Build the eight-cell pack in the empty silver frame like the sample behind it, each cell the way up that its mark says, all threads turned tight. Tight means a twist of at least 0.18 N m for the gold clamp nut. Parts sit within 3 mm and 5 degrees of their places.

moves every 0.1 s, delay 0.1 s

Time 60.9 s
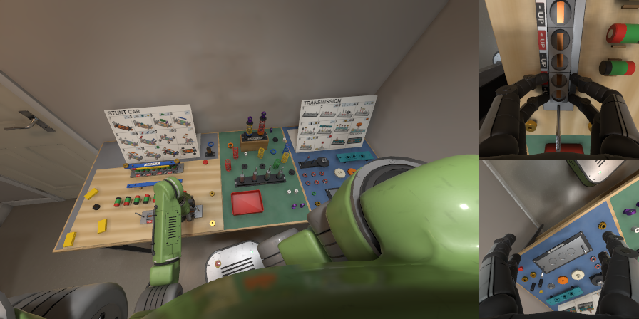C557 R629653295500600500410500544126t518426647i518574647m482574647r482426647e562615268 L441689304500600500490500600032t518524646i518476646m482476646r482524646e450637228

Lt500502500i500499500m500499500r500502500
Li500499500m500499500
L500498499i500499500
L500492500500499500500
L499484501500497500500t500498500i500502500m500502500r500498500
L497474505501491500500i500504499m500504499r500497499
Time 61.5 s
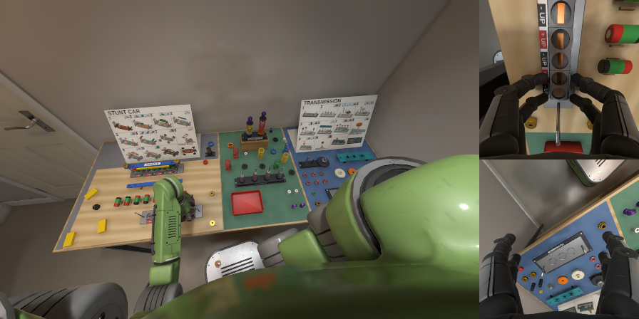C557 R629653295500600500410500544126t518426647i518574647m482574647r482426647e562615268 L441686304500600500489500599035t518525646i518475646m482475646r482525646e450636228

L495468511501482500500t500490497i500515496m500514496r500486496
L492476518500471500500t500499500i500501500m500500501r500500501
L490487524501462500500t500493498i500509498m500509498r500491498
L488495528501456501500t500503502i500494503m500494503r500505503
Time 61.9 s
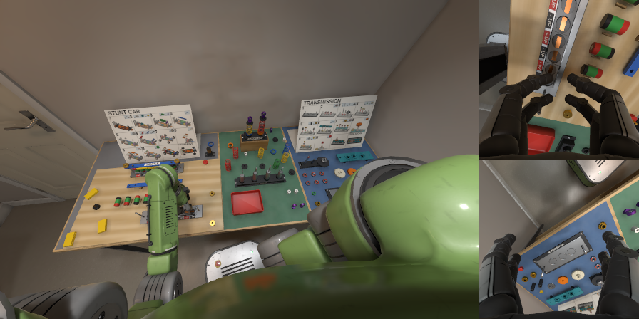C557 R629653295500600500410500544126t518426647i518574647m482574647r482426647e562615268 L438675310499600501456499590021t518520645i518482645m482482645r482519645e449634235

L487499530501453501500m500496501
L488502530501452501500i500494502
L488505529501453501500
L489513525501458502500t500501500r500501500
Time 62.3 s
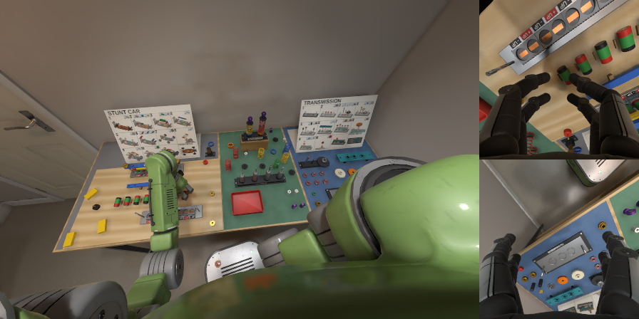C557 R629653295500600500410500544126t518426647i518574647m482574647r482426647e562615268 L433676324497600501408497539027t518522647i518478647m482478646r482522647e447635248

L491520521501464502500
L494519514501475501500
L496513508501485500500
L498507502501493500500
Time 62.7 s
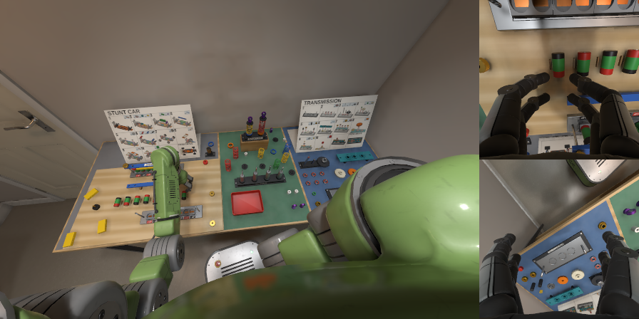C557 R629653295500600500410500544126t518426647i518574647m482574647r482426647e562615268 L430683332495600499400495493028t518522647i518478647m482478646r482522647e445637258

hold
hold
hold
L499503499
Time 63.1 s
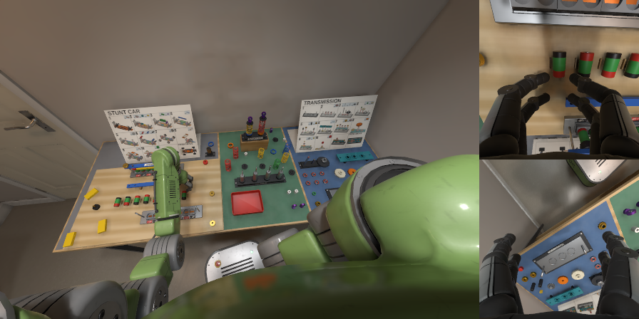C557 R629653295500600500410500544126t518426647i518574647m482574647r482426647e562615268 L430684333495600500401495489028t518522647i518478647m482478646r482522647e445638258

L499508499
L500512499
L500513499
L500510499
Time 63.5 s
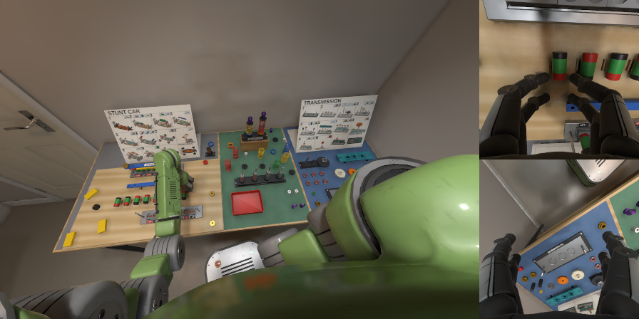C557 R629653295500600500410500544126t518426647i518574647m482574647r482426647e562615268 L430688333495600499401495489028t518522647i518478647m482478646r482522647e445638258

L499506499500500500500
hold
hold
Lt500497500i500504500m500502500r500497500
Lt500495500i500506500m500504500r500494500
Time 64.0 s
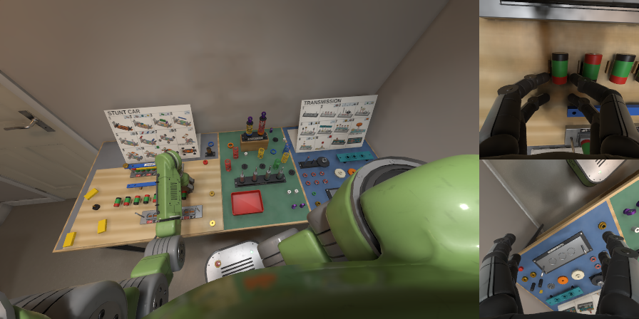C557 R629653295500600500410500544126t518426647i518574647m482574647r482426647e562615268 L429691333495600499401495489028t518522647i518478647m482478646r482522647e445639258

Lt500495500m500504500
Lt500495500i500506500m500504500r500494500
Lt500500499i500501500m500504501
Li500501499m500504500
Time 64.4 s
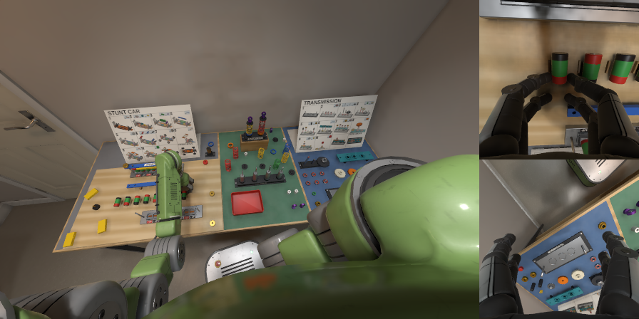C557 R629653295500600500410500544126t518426647i518574647m482574647r482426647e562615268 L429691333495600499401495489020t518518647i518482648m482482646r482516647e445639258

Lt500498499i500504498m500501499r500498499
Li500504499
hold
Lm500499500
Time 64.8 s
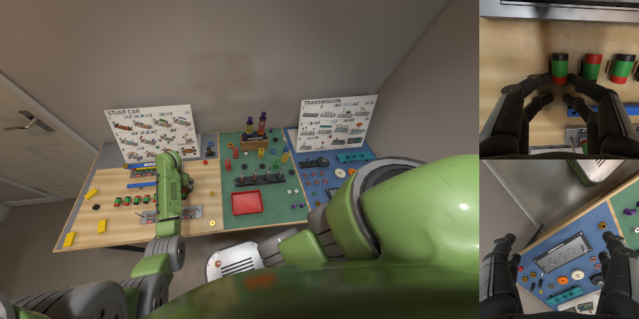C557 R629653295500600500410500544126t518426647i518574647m482574647r482426647e562615268 L429691333495600499401495489019t518518646i518482647m482484646r482514646e445639258

L500500498
hold
hold
L500495497
L500490496
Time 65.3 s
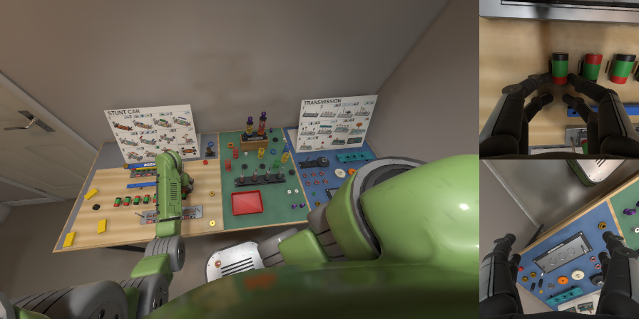C557 R629653295500600500410500544126t518426647i518574647m482574647r482426647e562615268 L430691333495600499401495489019t518518647i518482647m482483646r482513646e445639257

L500488494
L500489493
L500491492
L500492492
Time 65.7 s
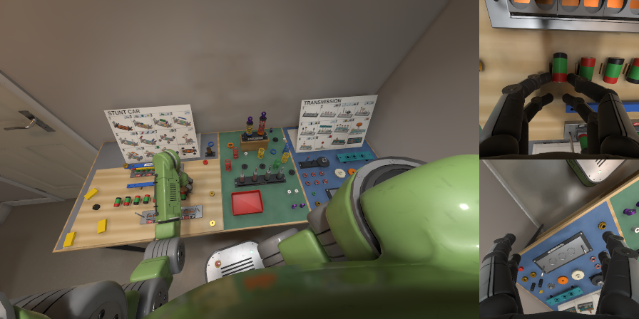C557 R629653295500600500410500544126t518426647i518574647m482574647r482426647e562615268 L430686330495600500401495489019t518518647i518482647m482483646r482513646e445639256

hold
hold
L500499499
hold
